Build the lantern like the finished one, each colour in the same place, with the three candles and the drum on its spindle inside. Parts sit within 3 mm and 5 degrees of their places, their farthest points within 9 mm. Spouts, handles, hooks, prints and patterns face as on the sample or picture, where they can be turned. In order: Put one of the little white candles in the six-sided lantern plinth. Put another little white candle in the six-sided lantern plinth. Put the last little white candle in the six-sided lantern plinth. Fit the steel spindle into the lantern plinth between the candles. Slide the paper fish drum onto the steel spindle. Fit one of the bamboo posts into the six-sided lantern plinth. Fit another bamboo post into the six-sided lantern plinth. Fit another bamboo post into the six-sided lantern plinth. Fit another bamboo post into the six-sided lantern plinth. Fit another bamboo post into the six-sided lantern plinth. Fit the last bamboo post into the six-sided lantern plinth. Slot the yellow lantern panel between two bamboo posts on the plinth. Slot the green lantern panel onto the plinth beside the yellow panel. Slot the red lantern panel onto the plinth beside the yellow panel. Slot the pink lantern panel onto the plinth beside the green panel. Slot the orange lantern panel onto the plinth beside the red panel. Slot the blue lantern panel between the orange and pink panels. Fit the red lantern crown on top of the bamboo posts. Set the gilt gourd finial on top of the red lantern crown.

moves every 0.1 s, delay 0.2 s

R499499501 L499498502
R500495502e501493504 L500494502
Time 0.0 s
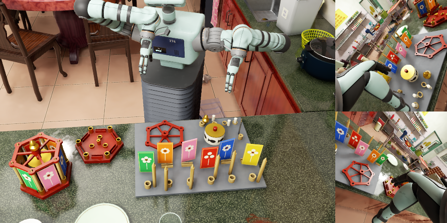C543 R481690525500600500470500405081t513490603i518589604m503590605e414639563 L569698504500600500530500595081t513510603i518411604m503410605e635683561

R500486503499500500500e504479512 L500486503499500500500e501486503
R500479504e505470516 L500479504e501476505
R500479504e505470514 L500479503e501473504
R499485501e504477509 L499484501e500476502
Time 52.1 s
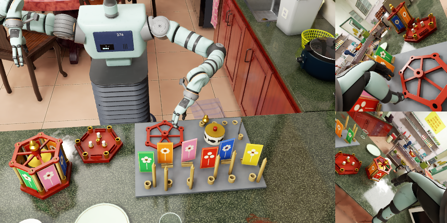C543 R358669510500600500507500400081t513490603i518589604m503590605e306656580 L525726476499600499560501580045t513489605i518432606m503432606e563693562

L552495506500498499500
L552495507500498500500
L552495507500498499500
L552495506500498499500
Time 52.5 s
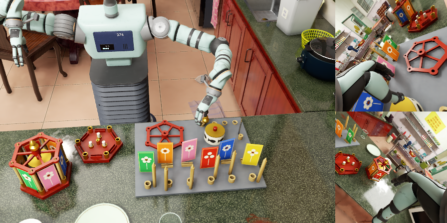C543 R358669510500600500507500400081t513490603i518589604m503590605e306656580 L545724478499600499558501582045t513489605i518432606m503432606e567690568

L552495506501498499500
L551497506501498499500
L549498506500498499500
L540500505
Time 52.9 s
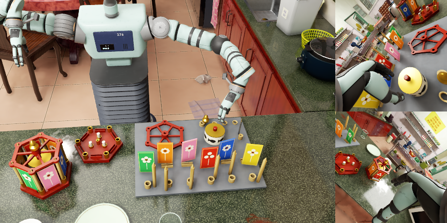C543 R358669510500600500507500400081t513490603i518589604m503590605e306656580 L569722480499600500555501583045t513489605i518432606m503432606e566689567

L528502503500499499500
L514501502
hold
L499498501
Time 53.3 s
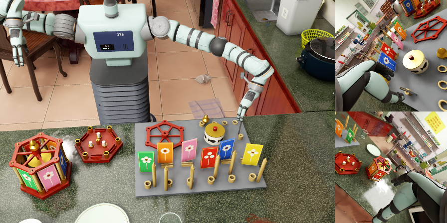C543 R358669510500600500507500400081t513490603i518589604m503590605e306656580 L585724482499600499554501584045t513489605i518432606m503432606e564688562

hold
hold
hold
L498498501
L497498501
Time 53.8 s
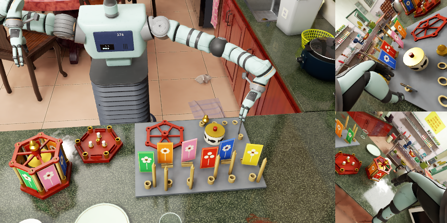C543 R358669510500600500507500400081t513490603i518589604m503590605e306656580 L585723482500600500554500584045t513489605i518432606m503432606e564688562

hold
hold
hold
L499507501t500495500i500505500m500506500
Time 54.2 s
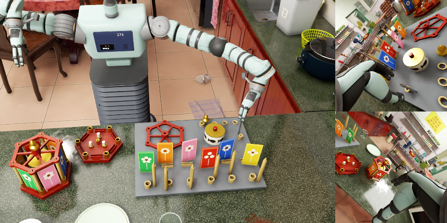C543 R358669510500600500507500400081t513490603i518589604m503590605e306656580 L585723482500600500554500584045t513489605i518432606m503432606e564688563

L499515501501499500500t500489500i500511500m500512500
L500515501t500488500i500512500
L500511502t500495499i500508499m500506499
L499506501t500495499i500504499m501503499
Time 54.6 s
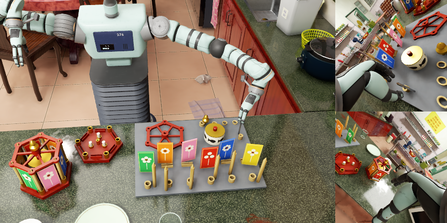C543 R358669510500600500507500400081t513490603i518589604m503590605e306656580 L585730482500600501553499585024t513480605i518443606m503443606e564691563

Li500504499
Lt500499500i500501500m500501500
Li500501500
Lt503498501i501502500m500501500
Lt503495499i501504499
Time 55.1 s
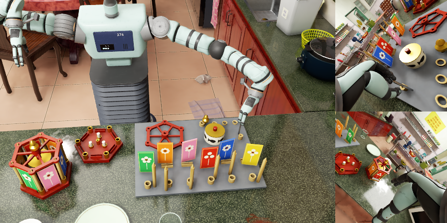C543 R358669510500600500507500400081t513490603i518589604m503590605e306656580 L585731481500600501553500585019t513477604i518446605m503445605e564692563

Lt503494499i501504499
Lt503493499i500504499
Li500504499
Lt502495499i499504498
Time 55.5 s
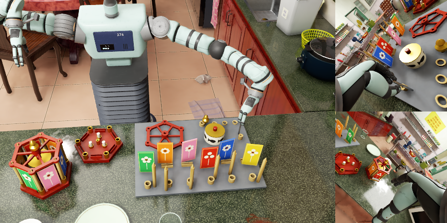C543 R358669510500600500507500400081t513490603i518589604m503590605e306656580 L585731481500600501553500585011t516472604i519450604m504446605e564692563

Lt501495499i499504499
Lt501494498i499504498
Lt501494498
hold
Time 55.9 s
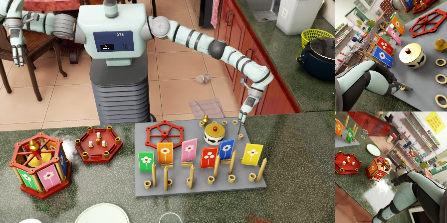C543 R358669510500600500507500400081t513490603i518589604m503590605e306656580 L585731481500600501553500585006t518468603i518453604m504446605e564692563

hold
L499487502
L498474502t501496499
L494463501
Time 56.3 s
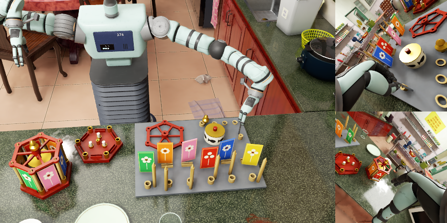C543 R358669510500600500507500400081t513490603i518589604m503590605e306656580 L585727482500600501553500585006t518467603i518453603m504446605e564691563

L487456500
L473461498
L461471497
L454482497
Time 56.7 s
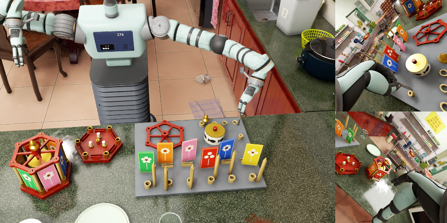C543 R358669510500600500507500400081t513490603i518589604m503590605e306656580 L576711481501600501553499585006t518468603i518453603m504446605e566684564

L449492496
L447498496499499501500
L447501496
L446502496500499501500
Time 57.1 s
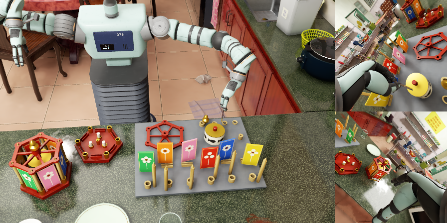C543 R358669510500600500507500400081t513490603i518589604m503590605e306656580 L557708479501600500552499585006t518468603i518453603m504446605e567683568

L446501496
L447501495
L447501495
L447501496499499501500
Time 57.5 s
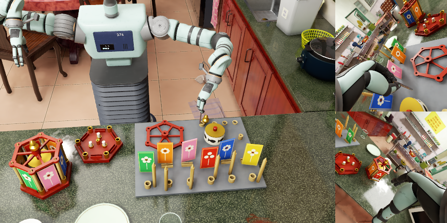C543 R358669510500600500507500400081t513490603i518589604m503590605e306656580 L533709477501600501551499586006t518468603i518453603m504446605e565684564

L447501496
L447501496500499501500
L448501496
L448501496
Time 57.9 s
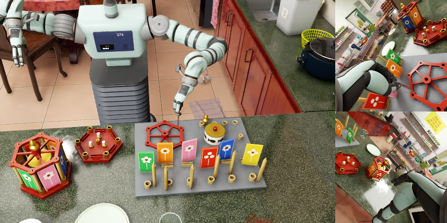C543 R358669510500600500507500400081t513490603i518589604m503590605e306656580 L506711475500600500550500587006t518468603i518453603m504446605e560686554

L448500496
L448500496499499501500
L448501496
L448501496499499500500
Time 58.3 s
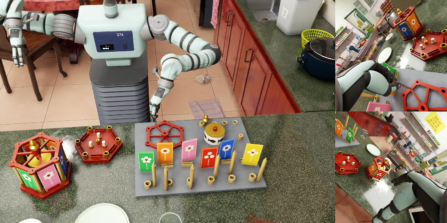C543 R358669510500600500507500400081t513490603i518589604m503590605e306656580 L483712472500600500549500587006t518468603i518453603m504446605e550688541

L448501496
L448502496500499501500
L449503497
L449503497
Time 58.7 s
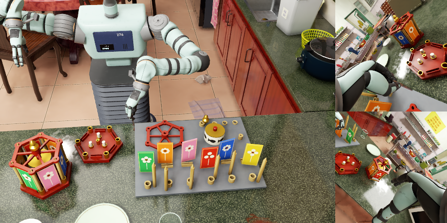C543 R358669510500600500507500400081t513490603i518589604m503590605e306656580 L459713470500600500548500588006t518468603i518453603m504446605e535688529

L449504496
L451507496499499500500
L454509497
L466512498
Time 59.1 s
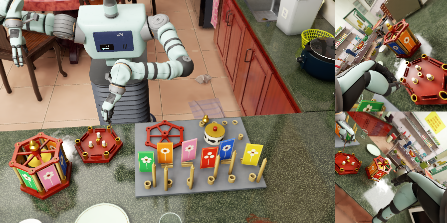C543 R357669510500600500507500400081t513490603i518589604m503590605e306656580 L439716468500600500547500588006t518468603i518453603m504446605e516688521

L479513499
L491508500
hold
hold
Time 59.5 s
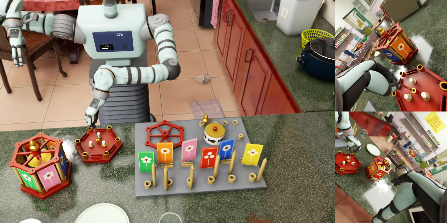C543 R357669510500600500507500400081t513490603i518589604m503590605e306656580 L428721467500600500547500588006t518468603i518453603m504446605e506690519

hold
hold
hold
L502499501
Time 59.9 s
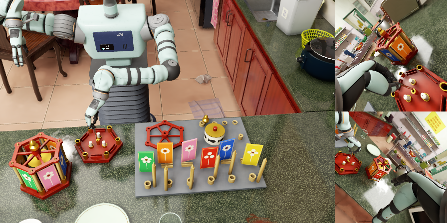C543 R358669510500600500507500400081t513490603i518589604m503590605e306656580 L428721468500600500547500588006t518468603i518453603m504446605e506690519

L503498501
L503498501
hold
hold
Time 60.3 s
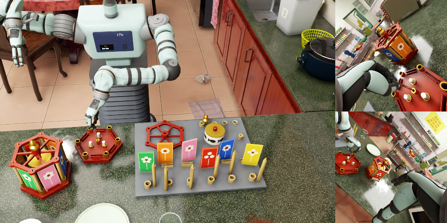C543 R358669510500600500507500400081t513490603i518589604m503590605e306656580 L429721467500600500547500588006t518468603i518453603m504446605e506691519

hold
L500500500501500500500
L500502499502500500500
L501501500502500500500
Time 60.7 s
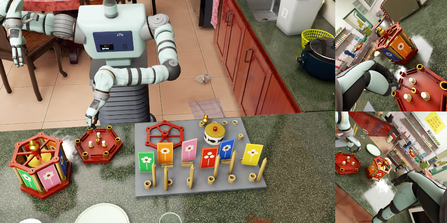C543 R357669510500600500507500400081t513490603i518589604m503590605e306656580 L428722467500600501547499588006t518468603i518453603m504446605e506691519

hold
hold
hold
L501499501501500500500
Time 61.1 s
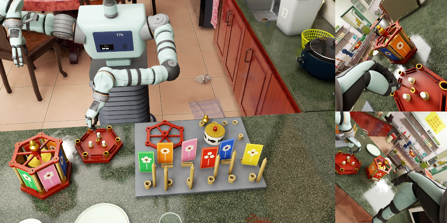C543 R358669510500600500507500400081t513490603i518589604m503590605e306656580 L429722467500600502547498588006t518468603i518453603m504446605e506691519

L501501501
L501502501
L501503501
L501503501
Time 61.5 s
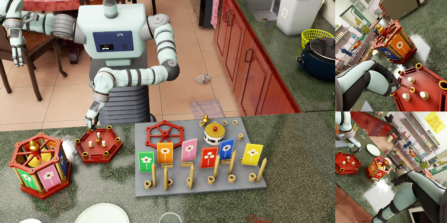C543 R357669510500600500507500400081t513490603i518589604m503590605e306656580 L429723467500600503547497588006t518468603i518453603m504446605e505691519

hold
hold
hold
Lt501498499i500502499
Lt499500500i500500501
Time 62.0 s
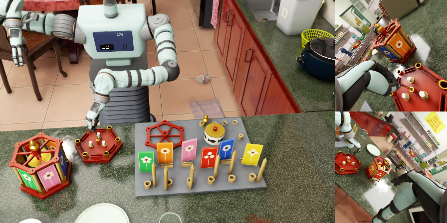C543 R357669510500600500507500400081t513490603i518589604m503590605e306656580 L429724467500600503547497588006t519468603i518452603m504446605e505692519

Lt500501500i500499500m500499500
Lt500502500i500498500m500498500
Lt500503500i500498500m500497500
Lt500503500i500497500m500496500
Lt498512501i500490501m500491500
Lt496517501i500484501m500487500
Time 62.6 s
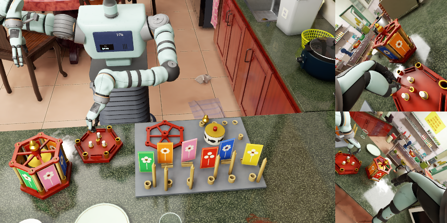C543 R358669510500600500507500400081t513490603i518589604m503590605e306656580 L429725467500600503547497588013t518471603i518449603m504442605e505692519

Lt496515501i500486502m500491501
Lt496510500i500491501m500496500
hold
Li500498500
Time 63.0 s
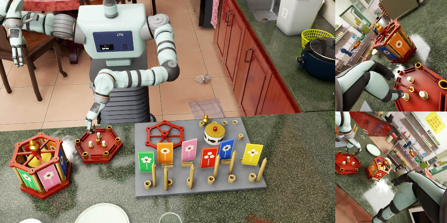C543 R358669510500600500507500400081t513490603i518589604m503590605e306656580 L429724467500600503547497588041t514487605i518434605m504432605e505692519

hold
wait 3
L501494501
L501487501
L501479502
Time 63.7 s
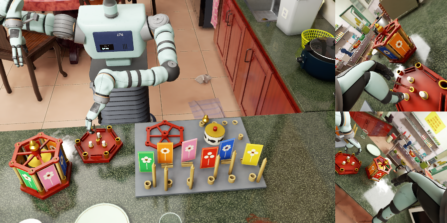C543 R358669510500600500507500400081t513490603i518589604m503590605e306656580 L429724467500600503547497588044t513489604i518433605m504432605e505691519

L501473503
L503473505499500500500
L505480508
L506491512499500500500
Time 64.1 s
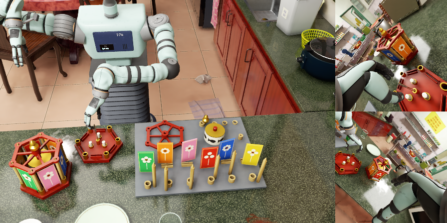C543 R357669510500600500507500400081t513490603i518589604m503590605e306656580 L429714468500600503547498588044t513489604i518433605m504432605e506686518

L508503514498500500500
L507511512
L504515507
L501512503500500500500
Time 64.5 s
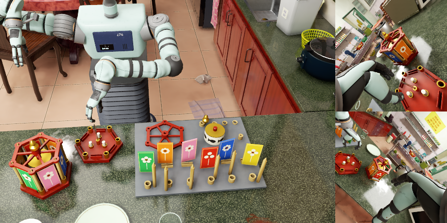C543 R358669510500600500507500400081t513490603i518589604m503590605e306656580 L431714472500600500547500588044t513489604i518433605m504432605e511687519

hold
L501500501
hold
hold
